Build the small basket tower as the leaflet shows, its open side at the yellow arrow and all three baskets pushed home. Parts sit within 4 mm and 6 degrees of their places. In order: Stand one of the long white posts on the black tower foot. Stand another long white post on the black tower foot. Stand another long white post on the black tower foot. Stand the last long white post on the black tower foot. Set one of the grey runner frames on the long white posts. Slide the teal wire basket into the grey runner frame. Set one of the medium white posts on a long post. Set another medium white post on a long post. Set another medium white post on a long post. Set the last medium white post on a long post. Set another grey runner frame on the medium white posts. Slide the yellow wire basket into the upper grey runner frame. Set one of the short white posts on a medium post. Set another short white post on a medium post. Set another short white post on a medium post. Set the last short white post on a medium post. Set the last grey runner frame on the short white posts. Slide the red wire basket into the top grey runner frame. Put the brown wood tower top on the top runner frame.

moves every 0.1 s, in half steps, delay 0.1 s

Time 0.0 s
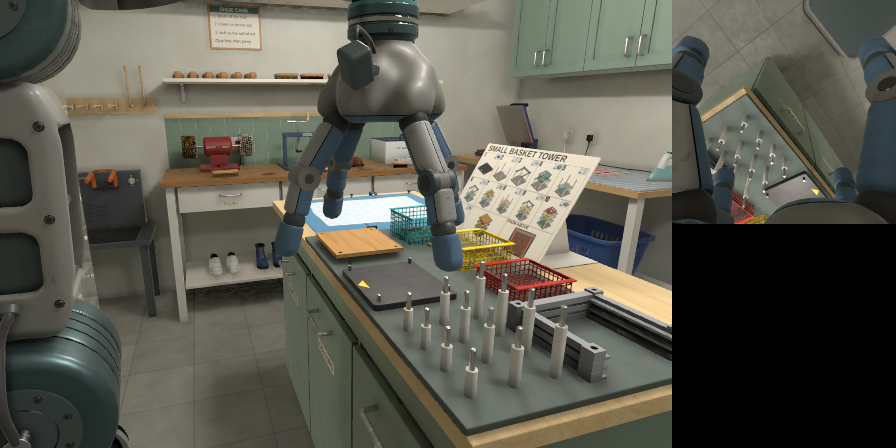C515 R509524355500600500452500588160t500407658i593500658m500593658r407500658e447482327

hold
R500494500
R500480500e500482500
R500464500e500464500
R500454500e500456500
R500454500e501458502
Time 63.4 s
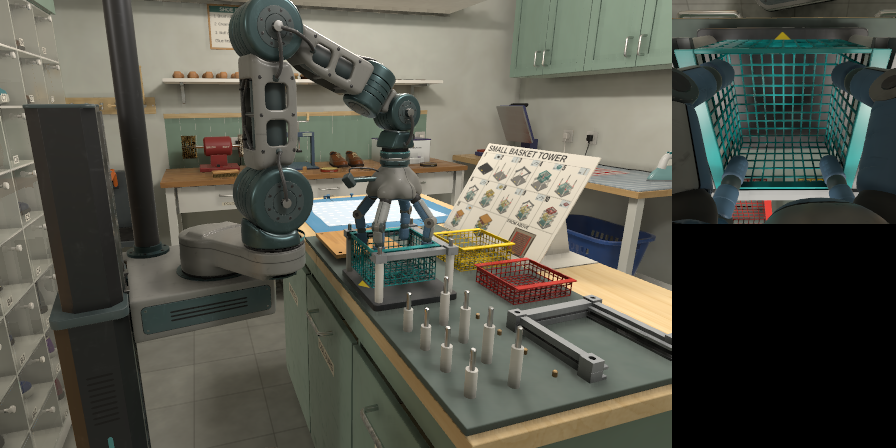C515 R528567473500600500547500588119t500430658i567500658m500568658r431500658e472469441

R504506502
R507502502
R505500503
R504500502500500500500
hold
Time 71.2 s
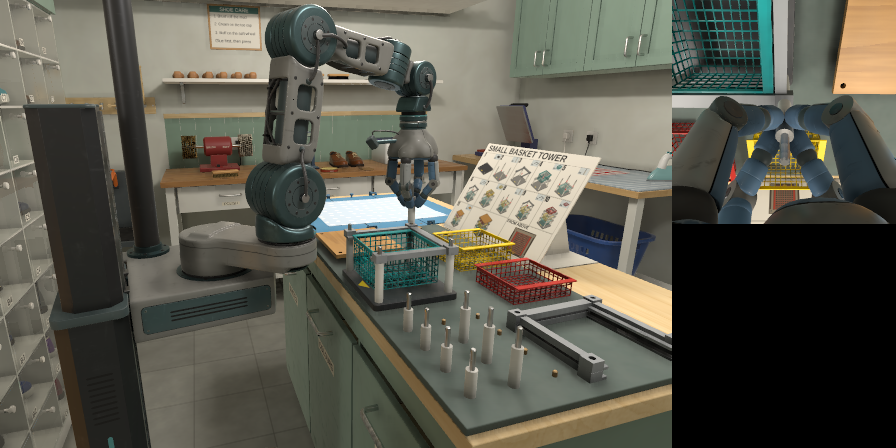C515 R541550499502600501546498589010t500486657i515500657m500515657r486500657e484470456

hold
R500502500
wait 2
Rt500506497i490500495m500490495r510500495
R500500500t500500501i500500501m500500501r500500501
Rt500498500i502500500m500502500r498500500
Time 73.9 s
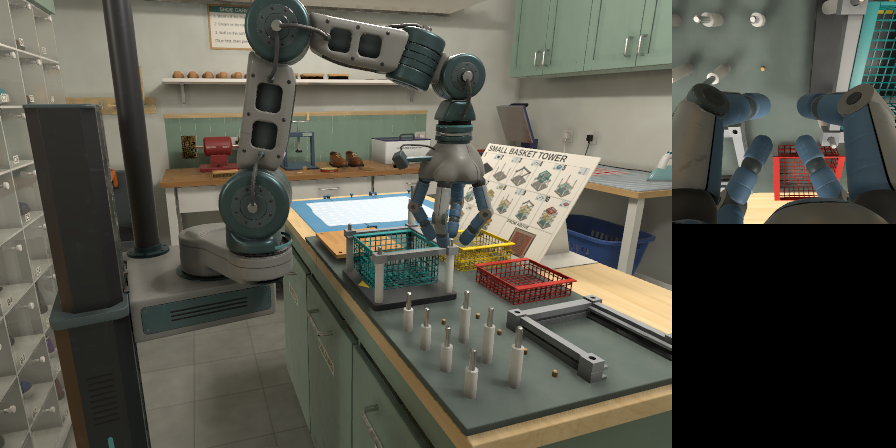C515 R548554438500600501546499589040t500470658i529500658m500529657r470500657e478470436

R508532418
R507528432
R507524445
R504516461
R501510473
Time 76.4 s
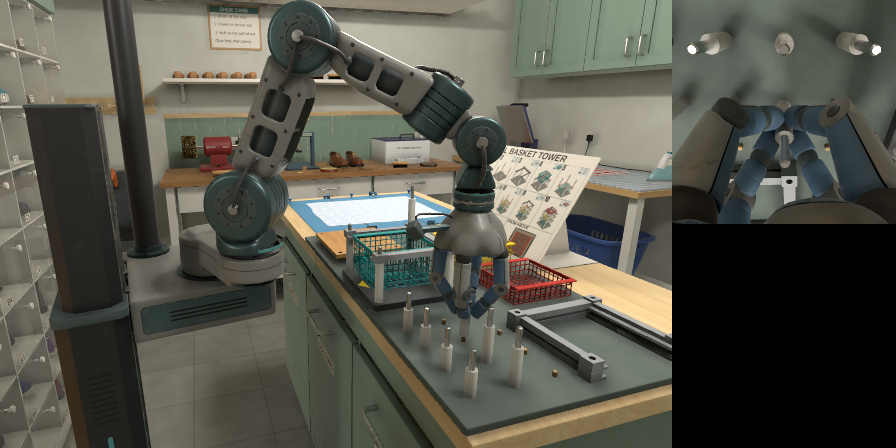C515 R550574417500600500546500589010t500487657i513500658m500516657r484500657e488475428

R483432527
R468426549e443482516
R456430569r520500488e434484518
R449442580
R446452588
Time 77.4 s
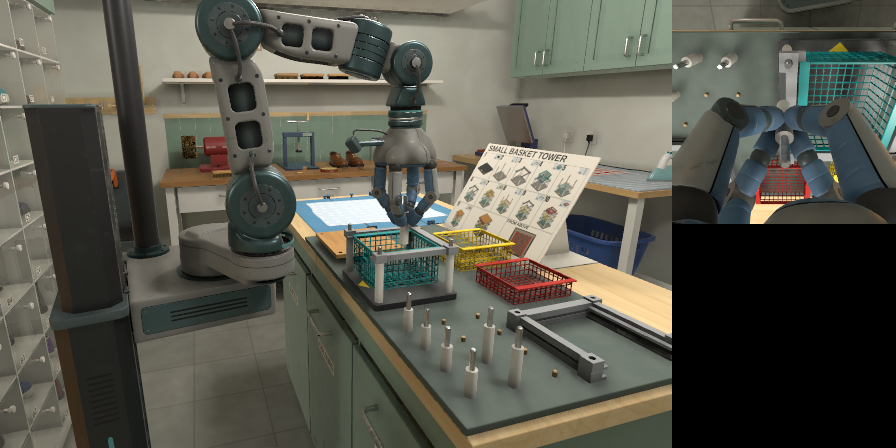C515 R528546452502600500546499589010t500487657i513500657m500516657r484500657e459470434

R439480596500500500500
R441484595e501510479
R444490590e516506482
R451494582
R458500568
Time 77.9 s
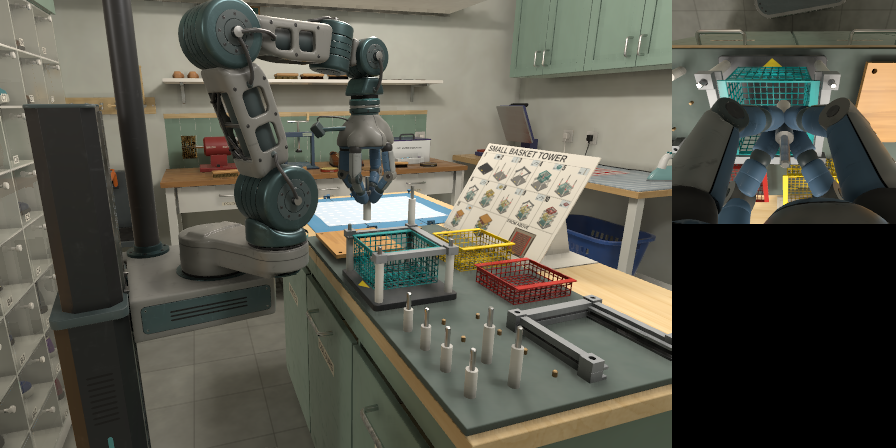C515 R513542477503600500547499588010t500487657i513500657m500516657r484500657e456473429

R464504558503498500500
R475510539
R485512523
R493508511
R498502504
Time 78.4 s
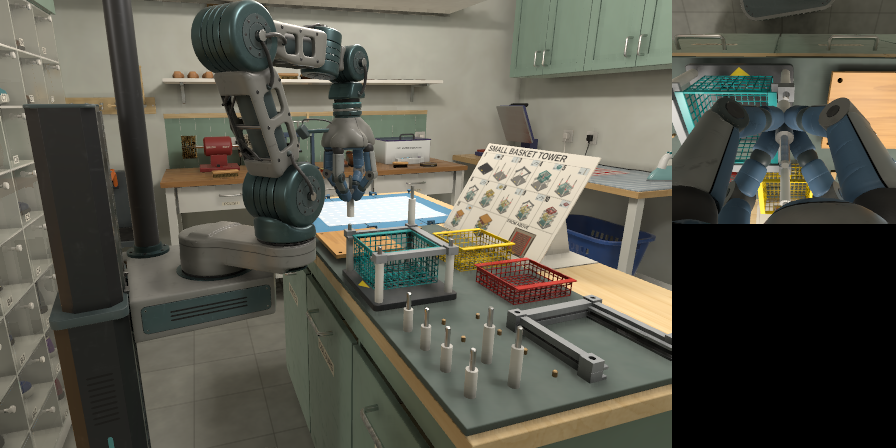C515 R505543488503600500546498589010t500487657i513500657m500516657r484500657e462474429

hold
R500500500
hold
R499506498
R499514498503500500500
R499516498
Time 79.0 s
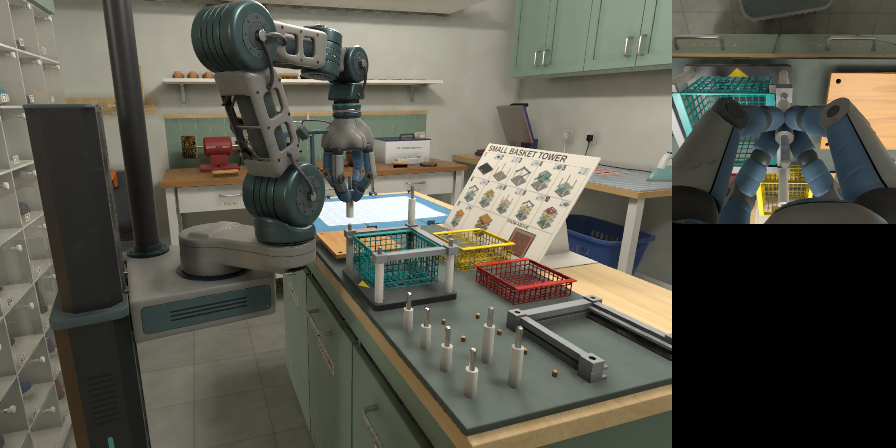C515 R505544488502600501546498589010t500487657i513500657m500516657r484500657e462473429

R500516500
R500516500
R500516500
R500514500
R500514500
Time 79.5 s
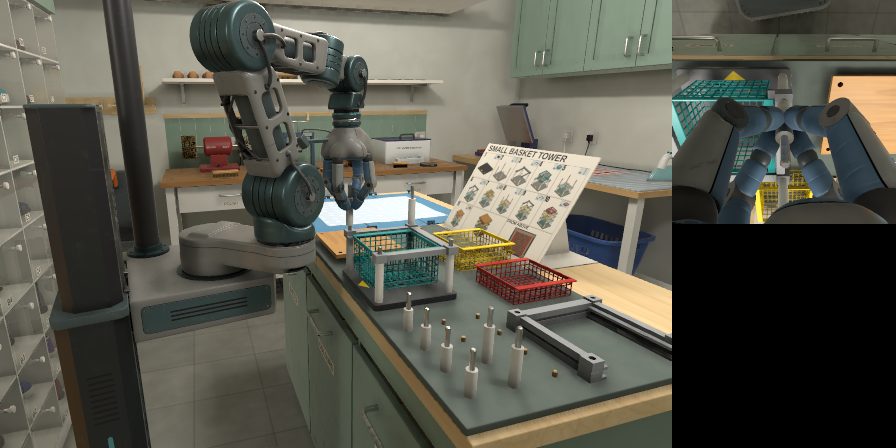C515 R505549488502600502546497589010t500487657i513500657m500516657r484500657e461473429

R500512500
R500508500
R500504500
R500502500
hold
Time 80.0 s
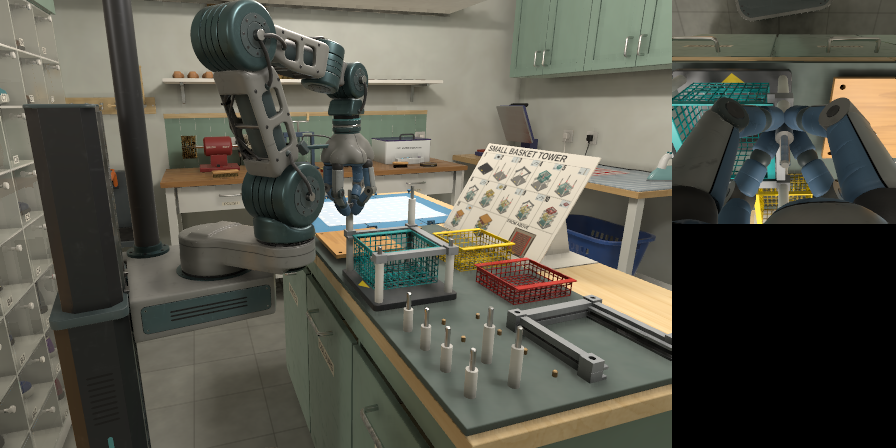C515 R505551488502600502546497589010t500487657i513500657m500516657r484500657e462473430

hold
R500500500t500506497i489500495m500489495r510500495
Rt500499500i500500501m500500501r500500501
Rt500498500i502500500m500502500r498500500
Rt500496500i504500500m500504500r496500500
Rt500489500i512500499m500510499r490500499
R500496500t500485500i516500499m500515499r485500499
R500480500t500488500i512500499m500509500r490500500
R500460500t500494500i506500500r496500500
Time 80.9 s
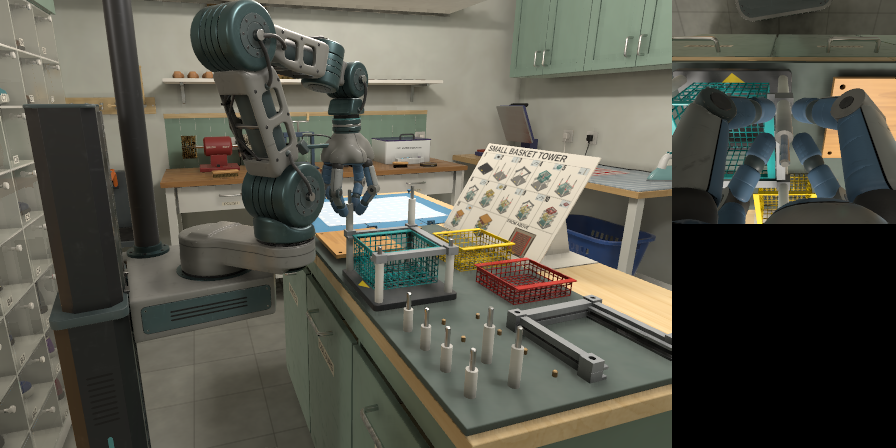C515 R505550488502600502546497589035t500474657i526500657m500528657r472500657e461473429

R502436499t500499500
R507426489
R526452456
R545490422
R555512403
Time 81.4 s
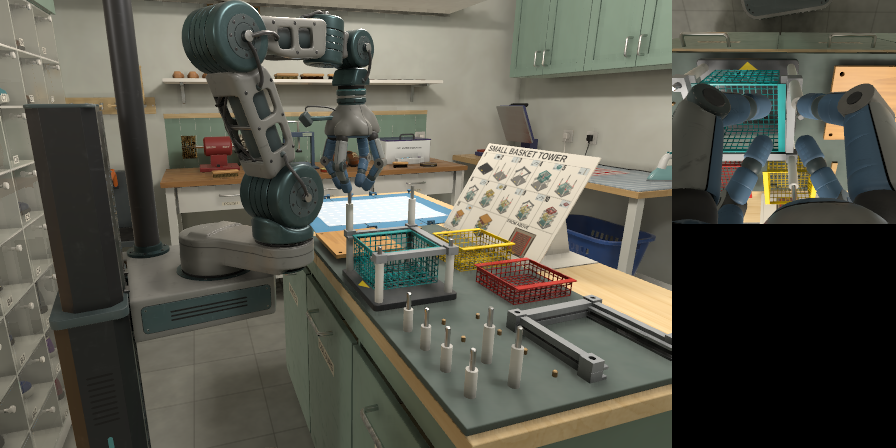C515 R509537482502600502546497589040t500471657i530500658m500530657r471500657e458474428

R557518402498500501500
R557522405
R557524405
R555524403
R557526405497502500500
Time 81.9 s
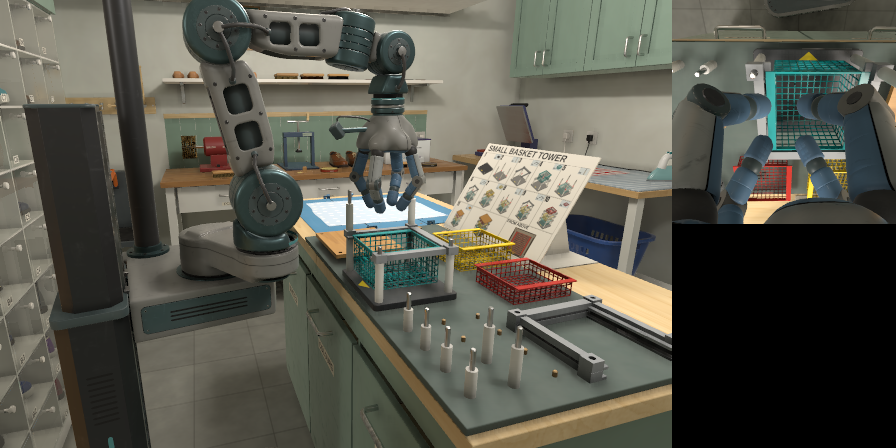C515 R524542456501600502546498589040t500471657i530500658m500530657r471500657e454471433

R557526405e543492496
R557528405
R554530405
R556530408
R556532408497500500500
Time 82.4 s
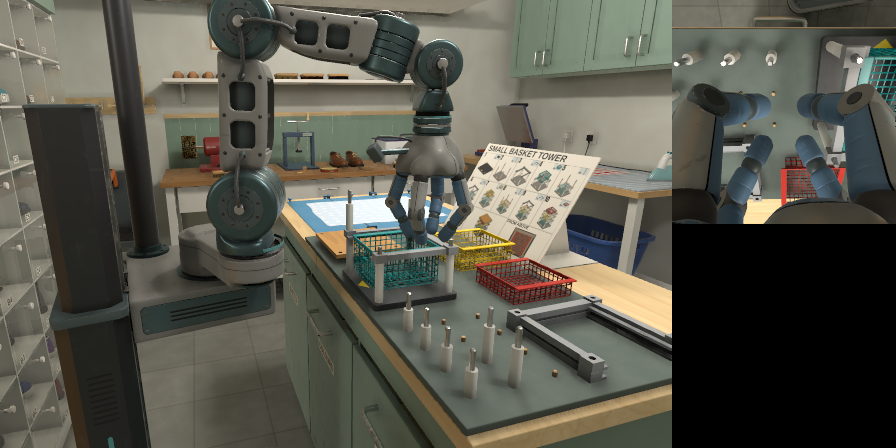C515 R538549431500600502546498589040t500471657i530500658m500530657r471500657e466469432

R556534408
R550534415
R545532425
R537528438496500498500
R530526452
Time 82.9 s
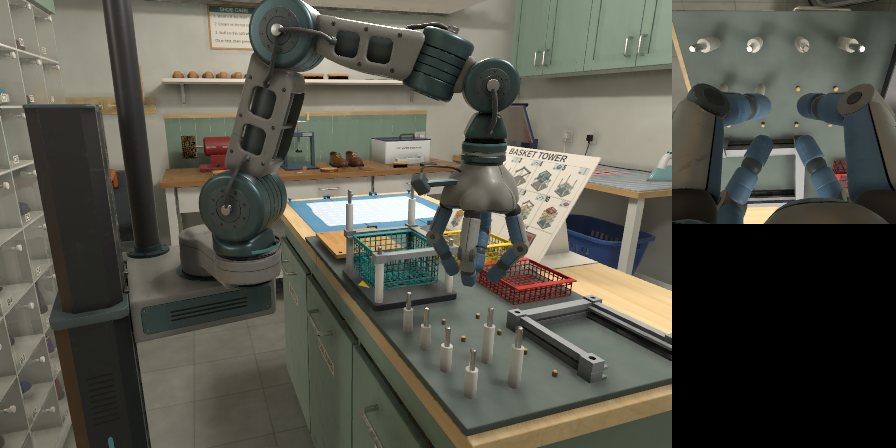C515 R551558408500600501546499589040t500471657i530500658m500530657r471500657e483473426

R522524469
R513520481
R506512492
hold
hold
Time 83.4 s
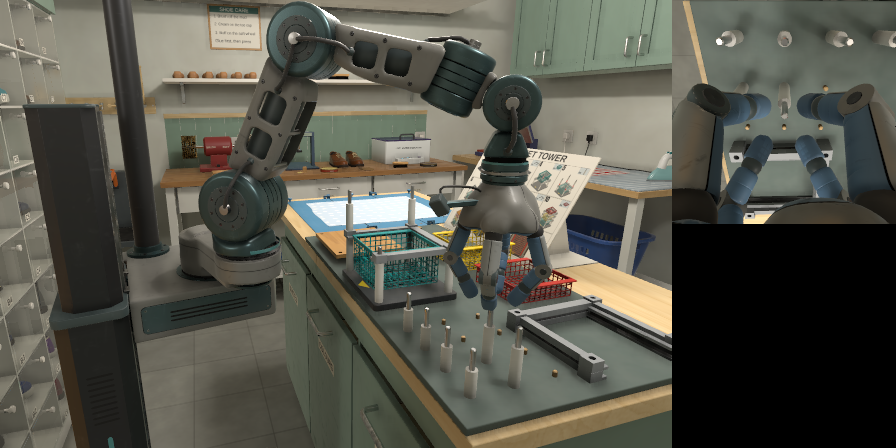C515 R555563402500600500546500589040t500471657i530500658m500530657r471500657e489476422

hold
R500524500t500505500i495500500m500495500r504500500
R500548500
R500558500t500505500i495500500m500495500r504500500
R498556501t500505500i495500500m500495500r504500500
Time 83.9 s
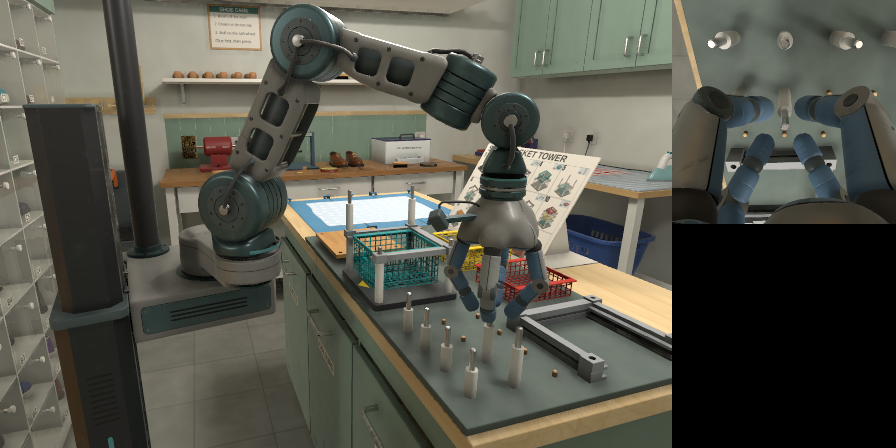C515 R555569402500600500546500589032t500475657i526500658m500526658r474500657e491477422

R500546503t500505500i495500500m500495500r504500500
R501532502t500505500i495500500m500495500r504500500
R502516499t500505500i495500500m500495500r504500500
Rt500505500i495500500m500495500r504500500
Rt500505500i495500500m500495500r504500500
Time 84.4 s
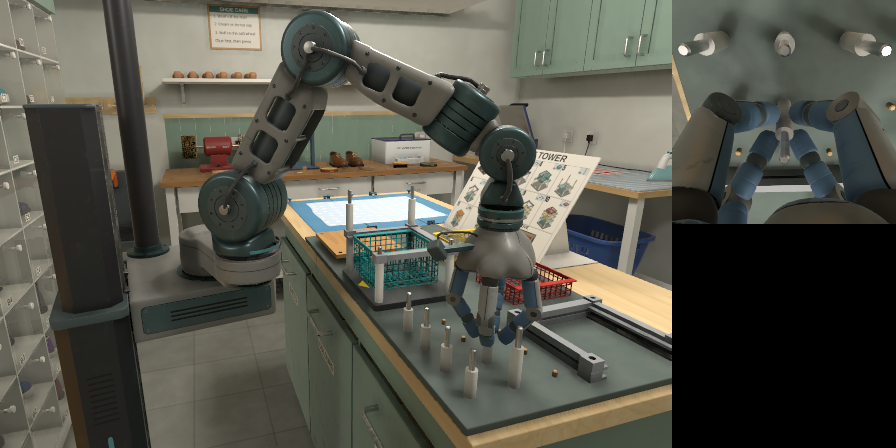C515 R555578402500600500546500589018t500482657i519500658m500519658r479500657e494479421

Rt500505500i494500500m500495500r504500500
R498498501t500501500i494500500m500499500r504500500
R498488501i500500499r504500500
R501474502r505500500
R501456502t500507497i490500495m500490495r507500496
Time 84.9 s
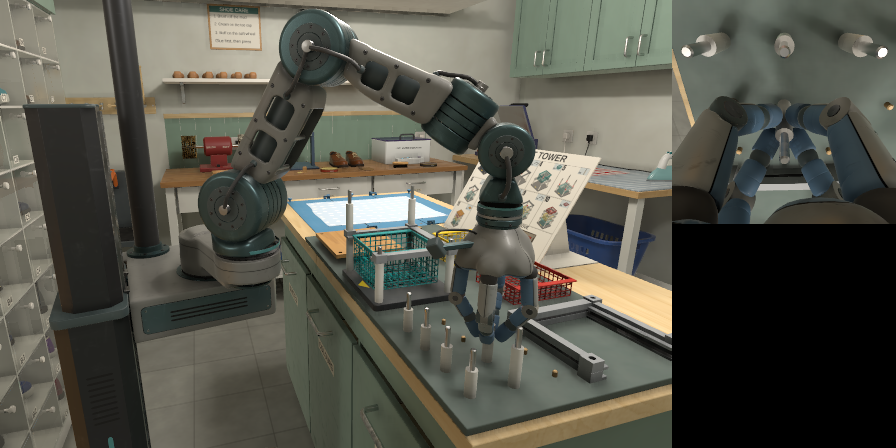C515 R555577402500600500546500589014t500485658i516500658m500517658r483500658e494479421

R501446507t500511495i482500492m500484492r512500493
R499442534t500512494i481500491m500482491r513500492e477488516
R499444565e473484527
R498446587m500484492
R499450597500500500500t500512494i481500489m500482490r515500491
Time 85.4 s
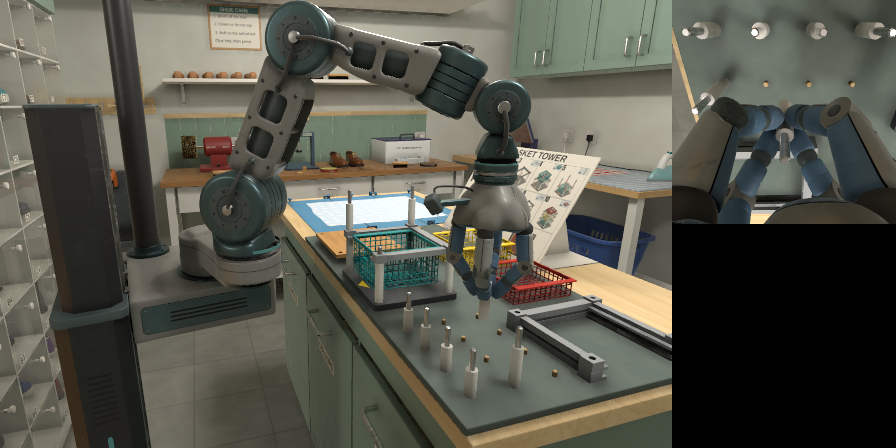C515 R555562411501600500546500589010t500487657i514500658m500516658r485500657e488475425

R497454598t500513493i479500488m500480489r517500490
R496456599500500500500t500514493i477500487m500478488r519500489
R497458601t500514492
R500460598499500498500
R499464591
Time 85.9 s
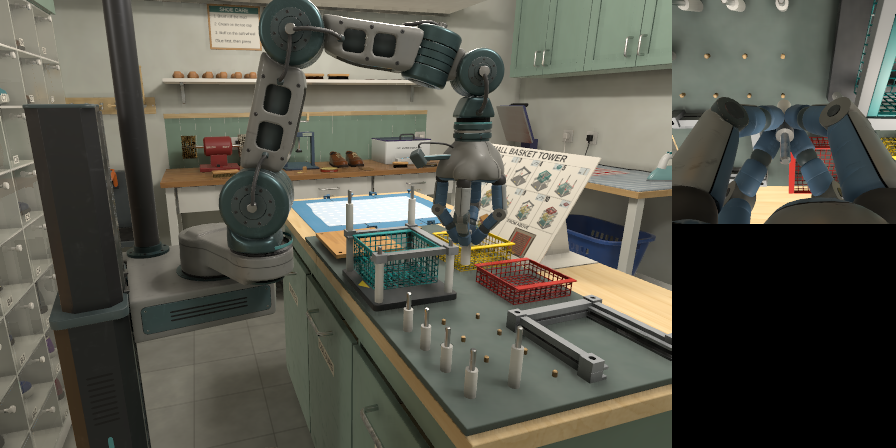C515 R554550438501600499546501589009t500487657i514500658m500515658r485500657e483471436

R497468582t500512494i480500489m501481490r516500491
R499476568t500510495i483500491m501484491r512500493
R499484555
R499492540m501484492r513500493
R499498527m501484492
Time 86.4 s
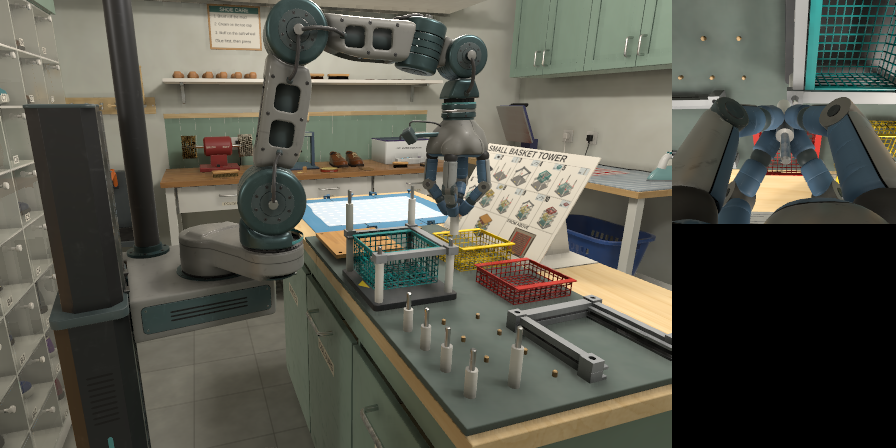C515 R554543457502600498546501589010t500487657i514500658m500516658r485500657e482470443

R501500514
R501500504
hold
hold
R500506497504500499500
R502514496508500501500
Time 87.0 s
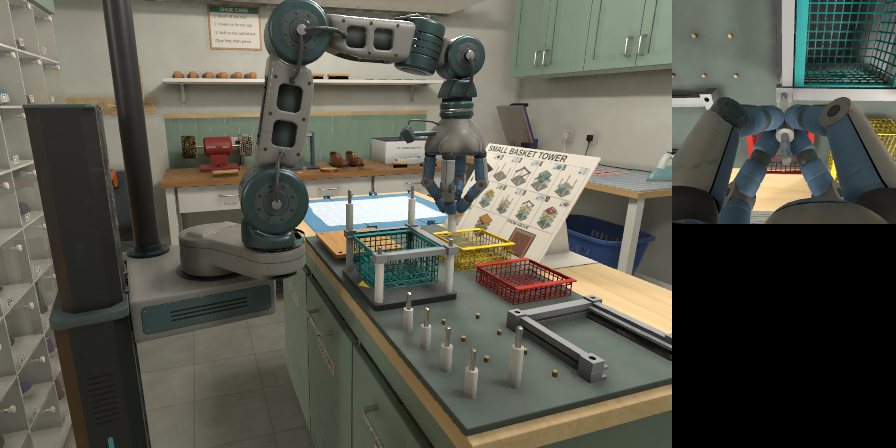C515 R554543459502600498546501589010t500487657i514500658m500516658r485500657e483470444

R501516494m501482491r514500493
R500516497m501484491r513500493
R498516501m501484491
R498516501m501484491
R500516500m501484491
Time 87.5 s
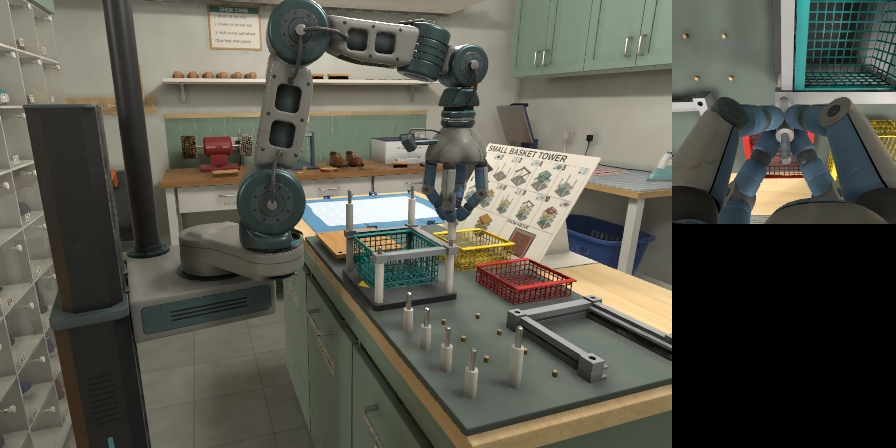C515 R554547459501600502546498589010t500487657i514500658m500516658r485500657e484471443

R500514500m501484491
R501510502m501484491
R500508500m501484492
Rm501484492
R500502500i482500490m501483491r514500492
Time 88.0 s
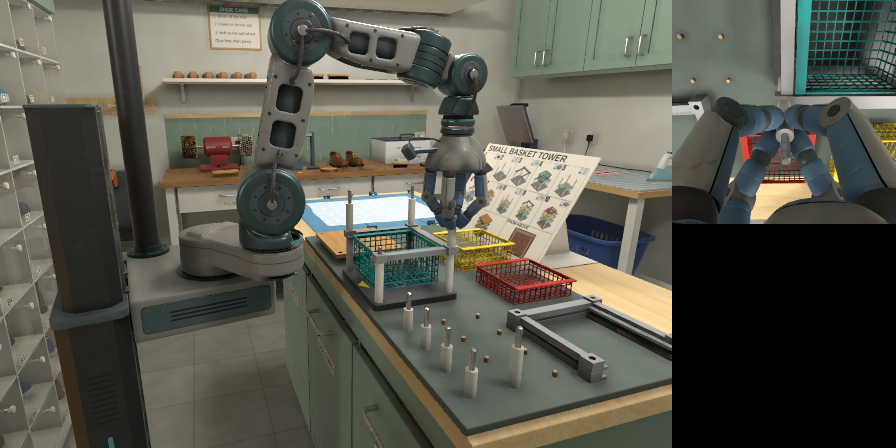C515 R554551459501600502546497589010t500487657i514500658m500516658r485500657e484471443

Rt500512494i480500489m501480489r516500491
Rt500513493i478500487m502478488r518500490
Rt500510495i482500490m501483491r514500492
Rt500503498i494500497m500494497r505500497
R500500500t500499500i501500500m500501500r499500500
Rt500497500i503500500m500503500r497500500
Rt500495500i505500500m500505500r495500500
Rt500484500i516500499m500515499r484500500
R500496500t500486500i514500499m500512499r487500500
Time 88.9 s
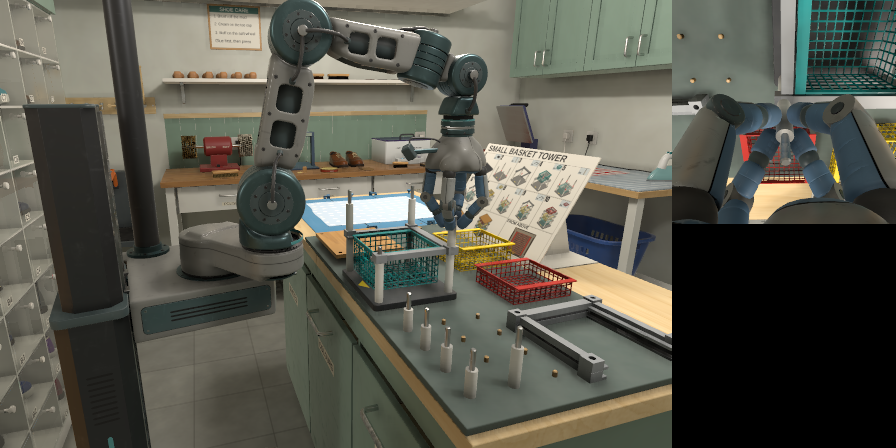C515 R554551459501600502546497589018t500482657i518500658m500520658r481500657e484471443

R500480500t500491500i509500500m500508500r492500501
R500460500i503500500
R500436500e492500494
R501426492
R503454453
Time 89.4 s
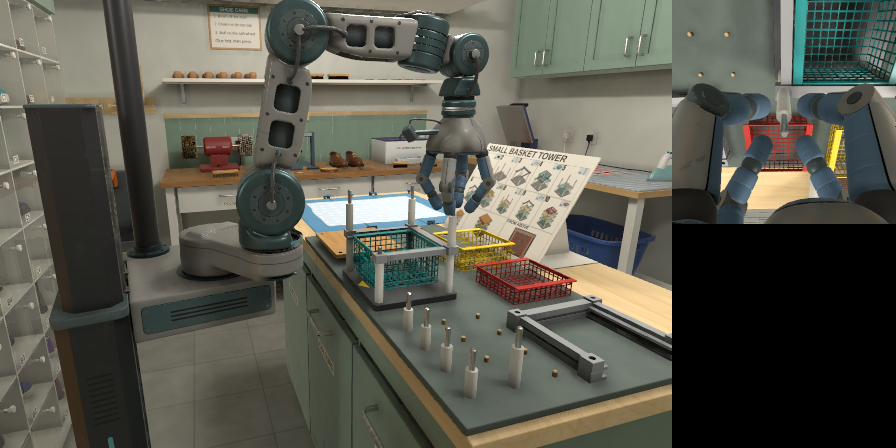C515 R554540459502600502546497589040t500470657i530500658m500530658r471500658e483471442

R507492414
R508518393
R508528390498500501500
R509532394
R509534394
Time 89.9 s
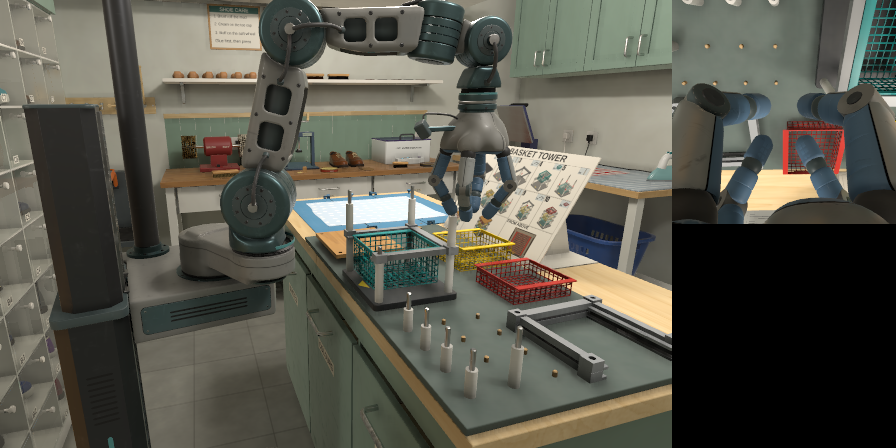C515 R556541435501600502546498589040t500470657i530500658m500530658r471500658e483471436

R508534393
R508536396497500500500
R509540400
R510540402
R507540407
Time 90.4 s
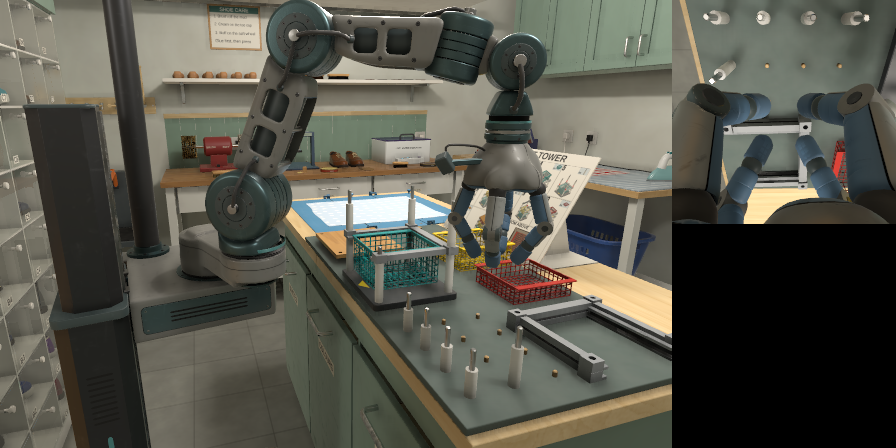C515 R558551407500600501546499589040t500470657i530500658m500530658r471500658e489475426

R505538418497500500500
R507534435
R506530451
R503526466
R500522482
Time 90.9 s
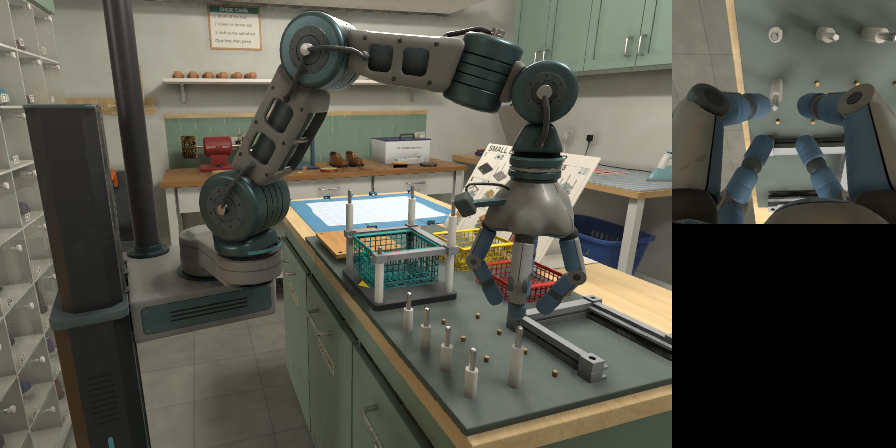C515 R560560389500600500546500589040t500470657i530500658m500530658r471500658e495480417

R499512493
hold
R500500500
R501500502
hold
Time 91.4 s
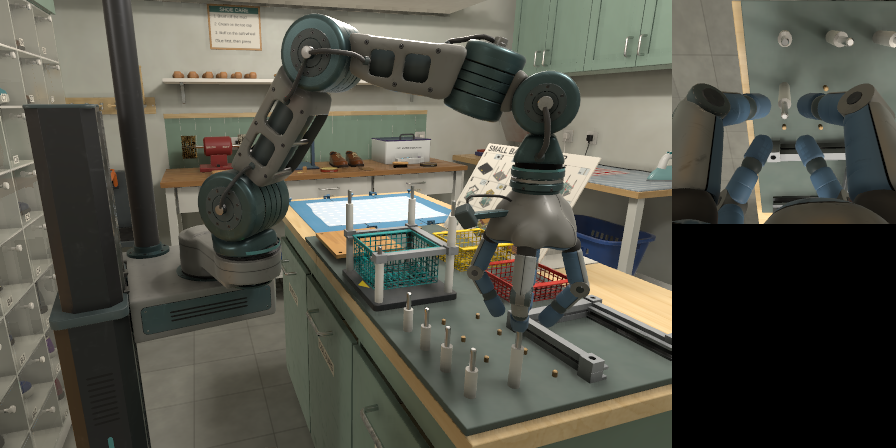C515 R560563387500600500546500589040t500470657i530500658m500530658r471500658e496481416

hold
hold
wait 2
R498524501t500505500i494500500m500494500r506500500e501508492
R498548501
R500558500t500505500m500494500r506500500
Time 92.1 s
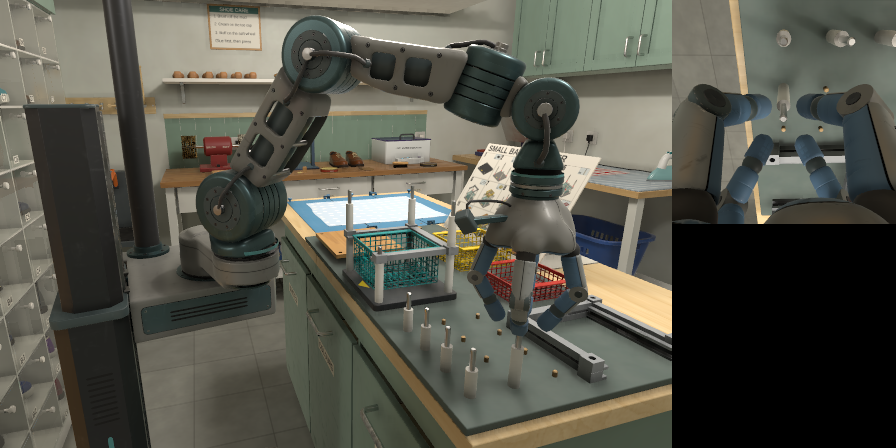C515 R560566387500600500546500589036t500473657i528500658m500527658r473500658e496482415

R503554500t500505500i494500500m500494500r506500500
R501546502t500505500i494500500m500494500r506500500
R500534500t500505500i494500500m500494500r506500500
R500518500t500505500i494500500m500494500r506500500
R500504500t500505500i494500500m500494500r506500500
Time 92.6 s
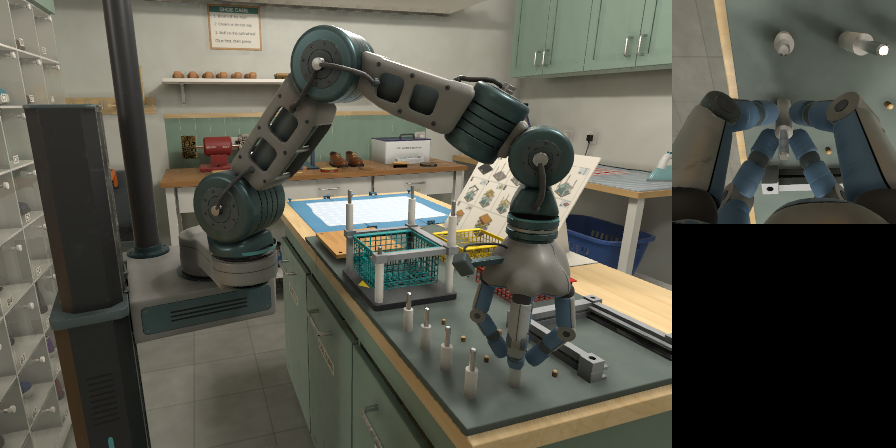C515 R560578387500600500546500589019t500480657i519500658m500519658r482500658e499485414

Rt500505500i494500500m500494500r506500500
Rt500505500i499500500m500494500r501500500
R500498500t500503498i493500497m500494497r507500497
R500488500t500508495i485500492m500486492r515500492
R500472500t500513492i478500487m500479487r522500487
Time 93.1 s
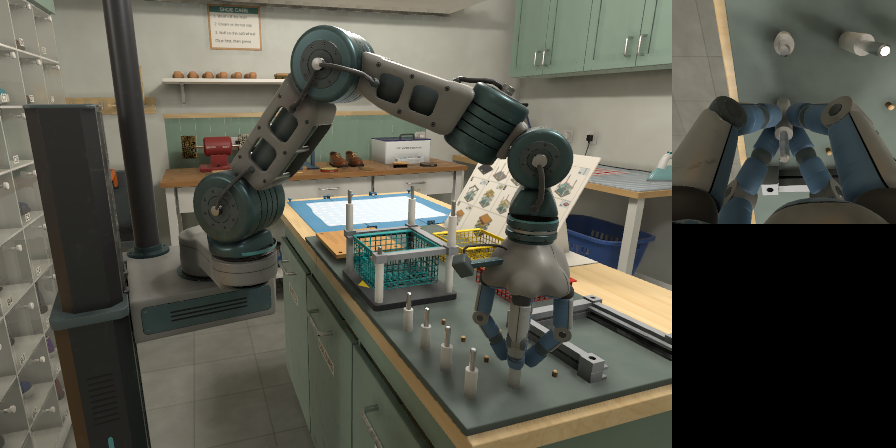C515 R560578387500600500546500589012t500484658i516500658m500515659r485500658e499485413

R498454501t500514492i478500486m500479486r522500486
R495442507t500513493m500479487
R480438532i479500487r521500487
R462440557
R448444576i479500488
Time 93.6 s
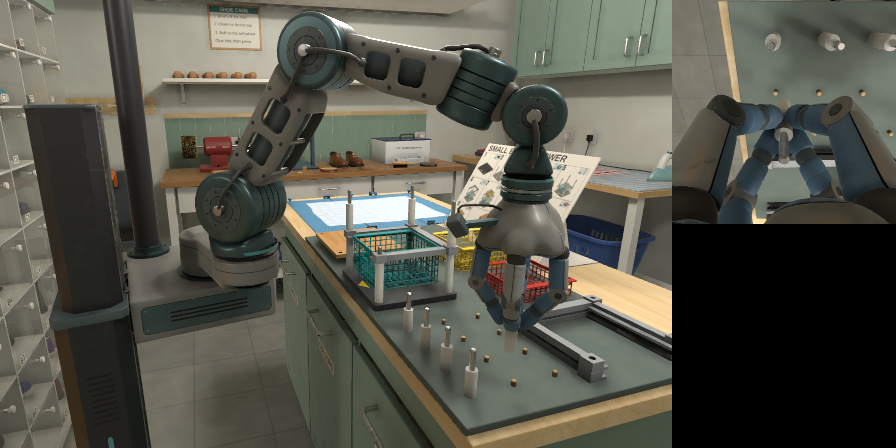C515 R557564391501600500546500589009t500485657i515500657m500514657r486500657e494480417

R442452584
R440458588
R438462589e426476529
R438464589e427482524
R438468589e428488523
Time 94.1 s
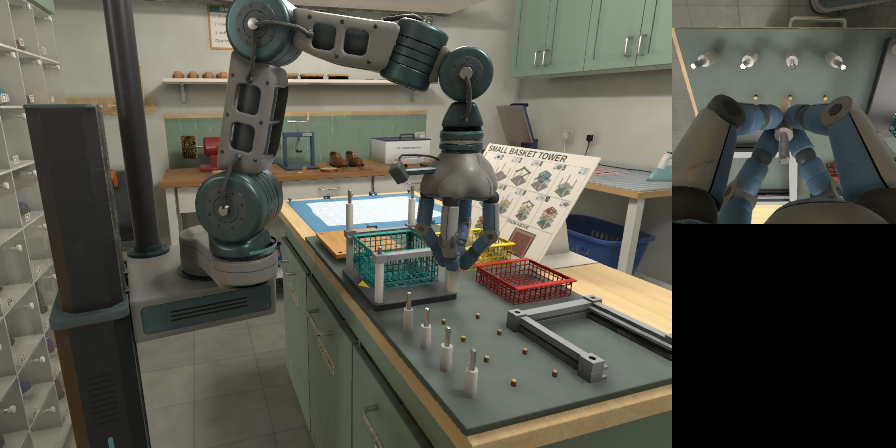C515 R542552414501600499546500589009t500485657i515500657m500514657r486500657e474471427

R440470591e430494519
R440472591
R443474585
R450480577
R457486564
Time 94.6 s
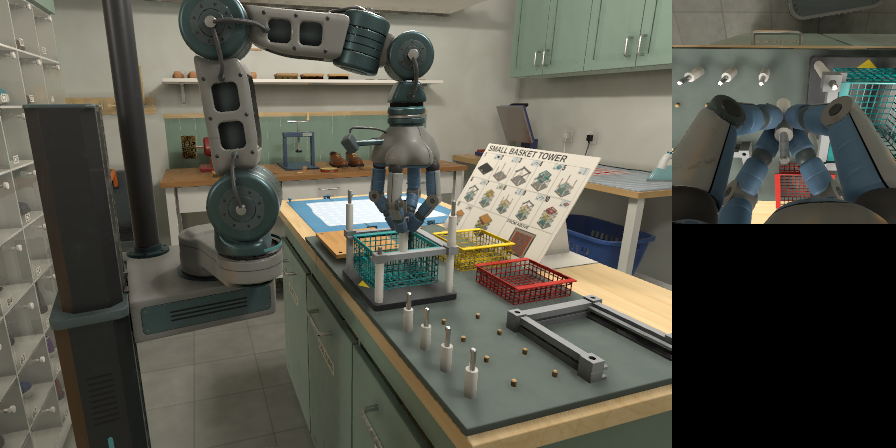C515 R526545437501600499546500589009t500485657i515500657m500513657r486500657e455469432

R465490552
R475496539
R483502527
R492502512
R497500503500500500500
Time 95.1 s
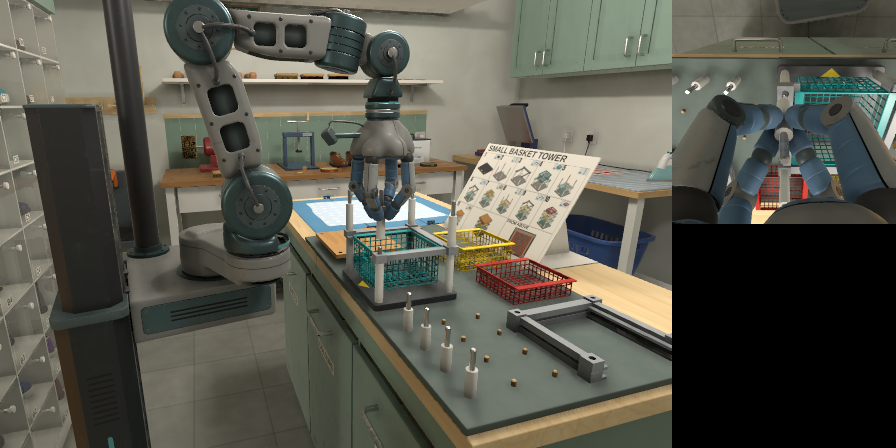C515 R519543448501600500546500589009t500485657i515500657m500513657r486500657e449471430

R500500500
hold
hold
R500506500504500499500
R499512498507500496500
R499516498
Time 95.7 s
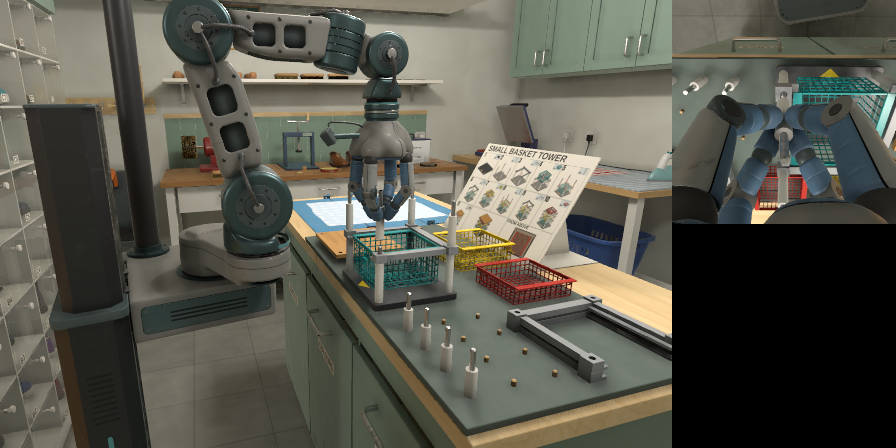C515 R519544448501600501546499589009t500485657i515500657m500513657r486500657e448471430

R499516498
R501518502
R500516500
R500514500502500499500
R500512500
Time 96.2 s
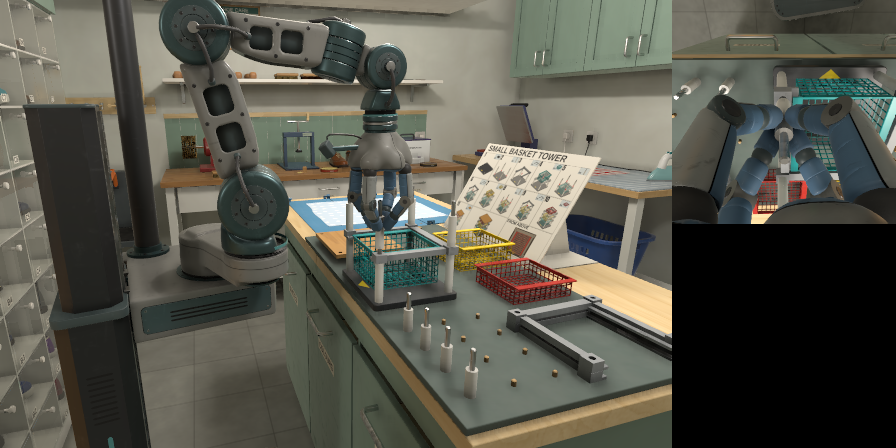C515 R519548448502600503546496589009t500485657i515500657m500513657r486500657e448471430

R500512500
R500510500
hold
hold
Rt500509495i484500491m500484491r516500491
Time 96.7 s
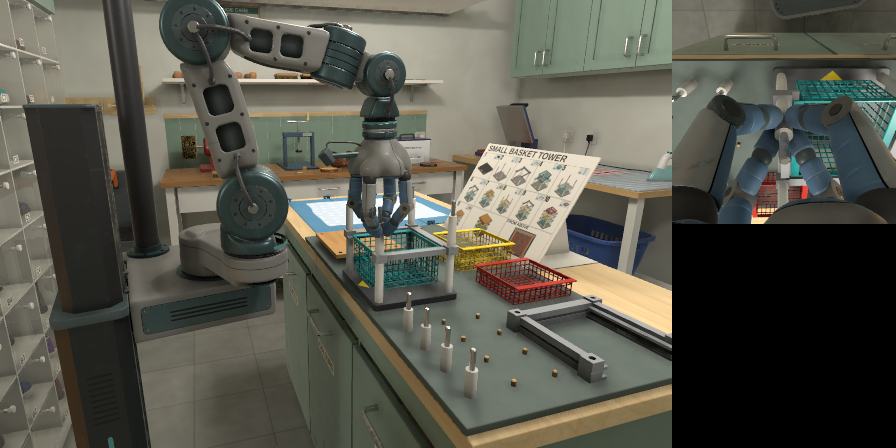C515 R519551448503600503546496589010t500484657i515500657m500514658r486500658e448471430

Rt500503498i494500497m500494497r506500497
R500498500t500499500i501500500m500501500r499500500
Rt500497500i503500500m500503500r497500500
Rt500495500i505500500m500505500r495500500
R500498500t500483500i517500499m500519499r482500499
R500480500t500478500i523500499m500524499r476500499
R500460500t500483501i518500500m500519500r481500500
R498436501498500501500t500492500
